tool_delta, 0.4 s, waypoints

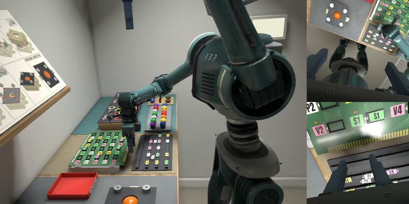R -129 554 992, -1 100 0, 8 0 100, 43. L -74 44 827, 0 100 0, -7 0 100, 110. Base. Camera 1482, -2 34 94, 100 7 0

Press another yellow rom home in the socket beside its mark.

R438459514501499500500 L500500500 B500500500
